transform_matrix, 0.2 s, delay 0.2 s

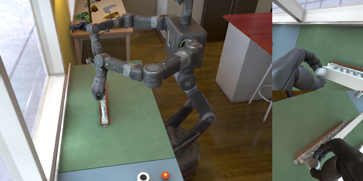R 535 -212 1034, 12 -35 -93, -32 87 -37, 22, tips 15 28 124, 24 65 125, 6 65 125, -10 42 57, -22 42 52. L 539 227 1032, -27 -27 -92, -64 -67 38, 24, tips 16 -27 124, 24 -66 125, 6 -65 125, -10 -42 57, -22 -41 52. Base. Camera 513 1375 1893, -12 -80 -59, -99 15 0
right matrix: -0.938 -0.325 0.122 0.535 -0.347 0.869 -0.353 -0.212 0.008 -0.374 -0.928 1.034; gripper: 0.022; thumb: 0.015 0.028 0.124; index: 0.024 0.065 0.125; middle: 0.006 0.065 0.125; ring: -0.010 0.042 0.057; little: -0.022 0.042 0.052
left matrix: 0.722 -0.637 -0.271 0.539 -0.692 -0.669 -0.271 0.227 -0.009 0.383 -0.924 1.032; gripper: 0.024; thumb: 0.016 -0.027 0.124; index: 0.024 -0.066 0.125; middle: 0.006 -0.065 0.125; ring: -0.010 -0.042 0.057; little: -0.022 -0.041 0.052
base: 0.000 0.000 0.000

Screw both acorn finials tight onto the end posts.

right matrix: -0.868 0.460 -0.189 0.538 0.497 0.805 -0.324 -0.213 0.003 -0.375 -0.927 1.033; gripper: 0.007; thumb: 0.016 0.036 0.123; index: 0.024 0.062 0.124; middle: 0.006 0.062 0.124
left matrix: -0.065 -0.923 -0.380 0.539 -0.998 0.062 0.022 0.224 0.003 0.380 -0.925 1.032; gripper: 0.008; thumb: 0.016 -0.035 0.122; index: 0.024 -0.063 0.124; middle: 0.006 -0.063 0.124; ring: -0.010 -0.041 0.057
